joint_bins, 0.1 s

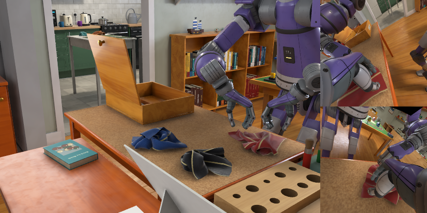R joints 76 5 -66 67 85 -90 -88, 412 76 828, 0 0 -100, -78 62 0, 25, tips 15 27 124, 21 66 126, 4 67 125, -12 68 122. L joints 17 58 -22 127 68 -58 -35, 315 171 828, 0 0 -100, -33 94 0, 31, tips 15 -24 124, 21 -69 126, 4 -70 126, -13 -71 121. Torso joints 455. Base. Camera 1264 825 1239, -53 -79 -30, -83 56 -1

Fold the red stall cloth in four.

127 127 128 125 127 129 125 66 128 128 128 128 128 128 128 128 128 128 128 128 128 126 126 125 127 130 126 82 128 128 128 128 128 128 128 128 128 128 128 128 128 128 128 128
